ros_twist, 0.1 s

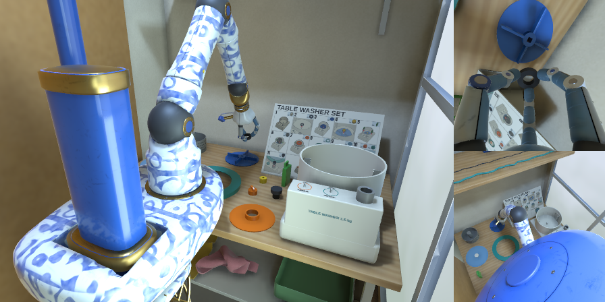R 604 13 140, 44 0 -90, 90 -3 44, 30, tips 0 -25 146, 20 11 147, -19 10 147. Base. Camera -499 -418 569, 83 40 -39, 43 -90 0

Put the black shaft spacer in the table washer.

twist: {linear: {x: -0.132, y: -0.229, z: 0.093}, angular: {x: -0.22, y: -0.06, z: -0.10}}
gripper: {position: 0.015}
thumb: {thumb_x: 0.000, thumb_y: 0.000, thumb_z: 0.000}
index: {index_x: 0.000, index_y: 0.000, index_z: 0.000}
middle: {middle_x: 0.000, middle_y: 0.000, middle_z: 0.000}
cmd_vel: {linear: {x: 0.000, y: 0.000}, angular: {z: 0.00}}
